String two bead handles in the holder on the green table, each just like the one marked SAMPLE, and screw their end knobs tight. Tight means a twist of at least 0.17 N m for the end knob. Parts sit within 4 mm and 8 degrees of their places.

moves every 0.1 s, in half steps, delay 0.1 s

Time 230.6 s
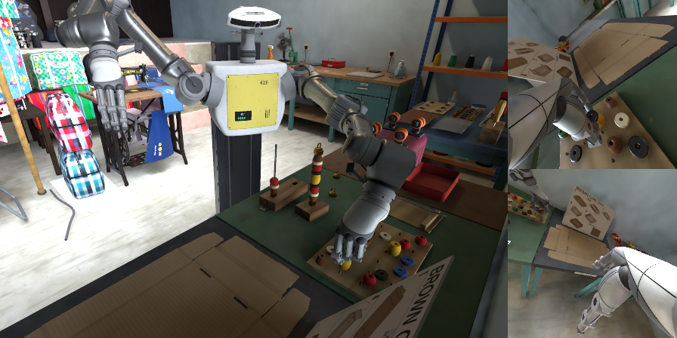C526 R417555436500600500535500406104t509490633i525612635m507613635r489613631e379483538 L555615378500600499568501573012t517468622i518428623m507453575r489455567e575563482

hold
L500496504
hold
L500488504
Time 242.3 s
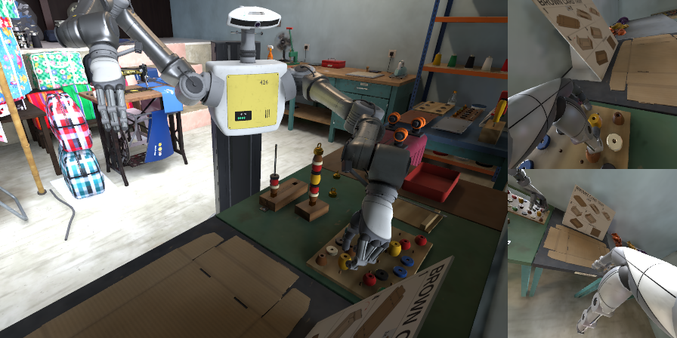C526 R417555436500600500535500406104t509490633i525612635m507613635r489613631e379483538 L555616378464593503509500600023t515477623i517423624m507453580r489457571e592568489

L501518503
hold
L500502504
hold
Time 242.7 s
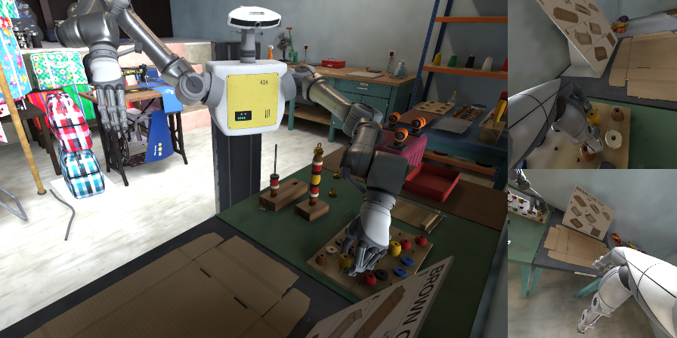C526 R417555436500600500535500406104t509490633i525612635m507613635r489613631e379483538 L554619378464593503509500600023t515477623i517423624m507453580r489457571e591571489

hold
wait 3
L500496504
hold
hold
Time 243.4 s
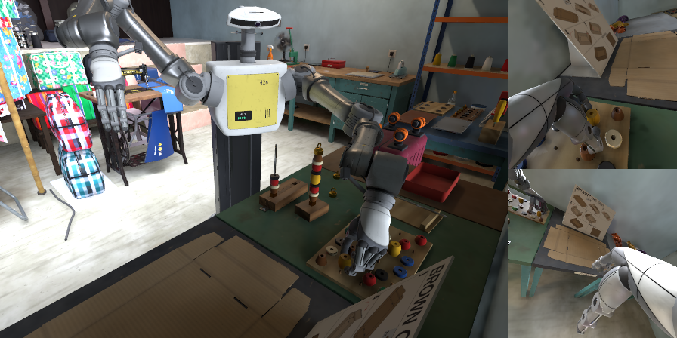C526 R417555436500600500535500406104t509490633i525612635m507613635r489613631e379483538 L554619378464593503509500600023t515477623i517423624m507453580r489457571e591571489

hold
Lt501496499i501503500
Lt501494499i501505500
Lt501495500
Lt501496500i500505500
Lt501496500i500505500
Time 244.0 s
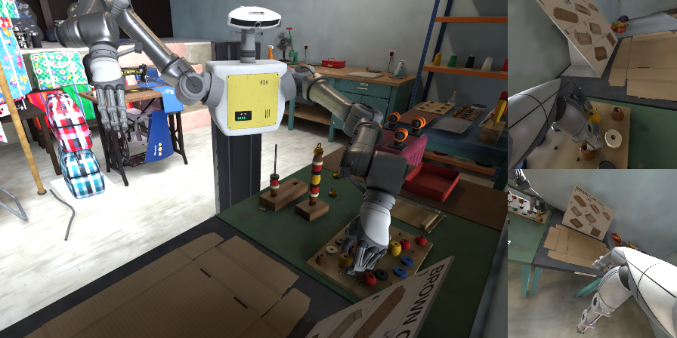C526 R417555436500600500535500406104t509490633i525612635m507613635r489613631e379483538 L554619378464593503509500600015t516472622i518427624m507453580r489457571e591571489

Lt501495500i500505500
Lt500499499i500501499
Lt500496499i501504498m500500498r500500499
Lt500494498i501507497m500500496r500500497
Lt500494499
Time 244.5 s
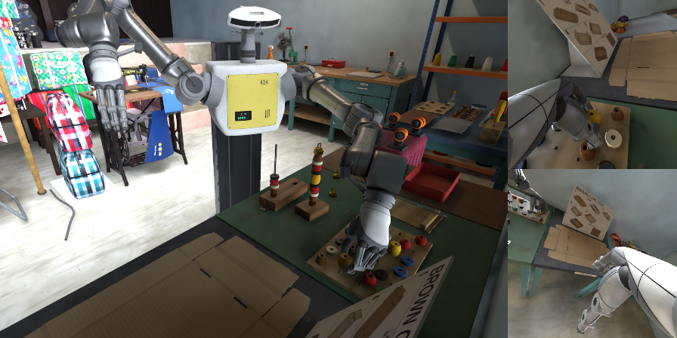C526 R417555436500600500535500406104t509490633i525612635m507613635r489613631e379483538 L554619378464593503509500600013t516470622i518429624m507453579r489457571e591571489

L501490503t500493499m500500497r500500497
L501476503t500493499m500500497r500500497
L500458504500498500500t500493498m500500497r500500497
L498444508500496500500t500493498m500500497r500500497e512470499
